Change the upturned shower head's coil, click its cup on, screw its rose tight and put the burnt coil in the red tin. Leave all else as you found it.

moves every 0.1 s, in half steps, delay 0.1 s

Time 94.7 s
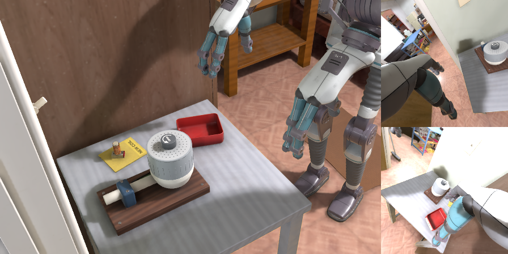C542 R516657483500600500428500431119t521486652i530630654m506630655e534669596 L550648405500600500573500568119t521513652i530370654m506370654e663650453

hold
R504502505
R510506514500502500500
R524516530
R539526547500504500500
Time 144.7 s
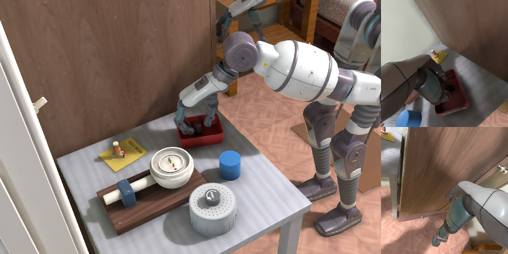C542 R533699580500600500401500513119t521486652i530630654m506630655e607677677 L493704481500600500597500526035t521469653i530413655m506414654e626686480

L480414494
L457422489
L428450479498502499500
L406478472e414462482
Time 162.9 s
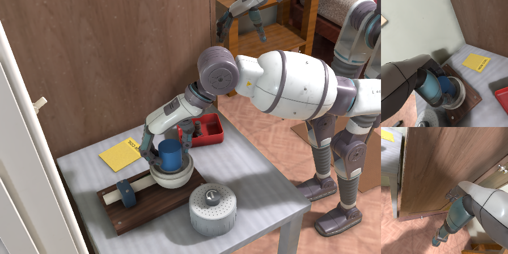C542 R534699581500600500401500513119t521486652i530630654m506630655e607677678 L475689435498600499597502525045t522477653i530411654m505412653e612663445

hold
L501538496
L502542497
L502544497
L501548496
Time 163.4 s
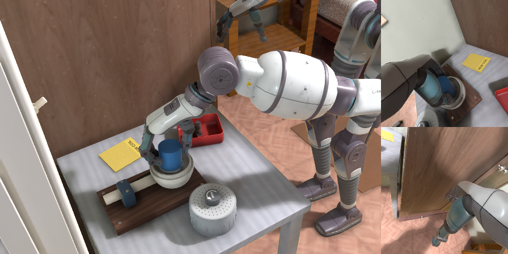C542 R534699581500600500401500513119t521486652i530630654m506630655e607677678 L475689435498600499597502525045t522477653i530411654m505412653e612663445

hold
hold
L502538497
L502530497
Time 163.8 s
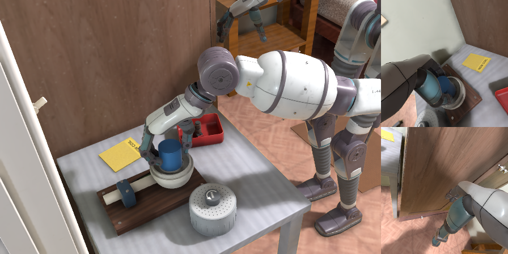C542 R534699581500600500401500513119t521486652i530630654m506630655e607677678 L475689435498600499597502525045t522477653i530411654m505412653e612663445

L501520496
L502508497
L502500497
L499494497
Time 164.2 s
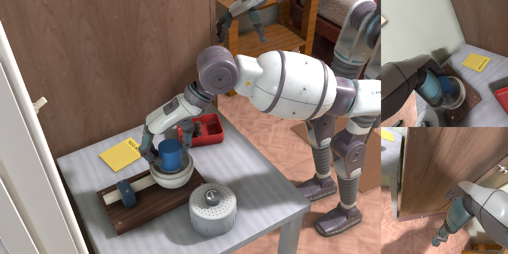C542 R533699580500600500401500513119t521486652i530630654m506630655e607678677 L476689435499600499597501525046t522477653i530411654m505412654e612663444

L501494498
hold
hold
hold
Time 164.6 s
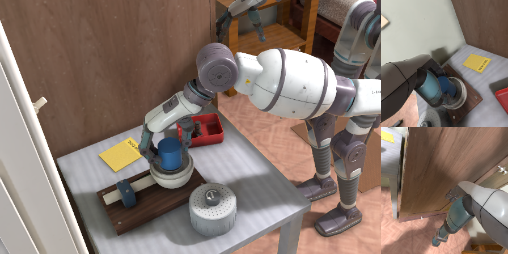C542 R533698580500600500401500513119t521486652i530630654m506630655e607677677 L476687435499600500597501525046t521477653i530411654m505411654e611662444

hold
hold
L502508501
L502512501
hold
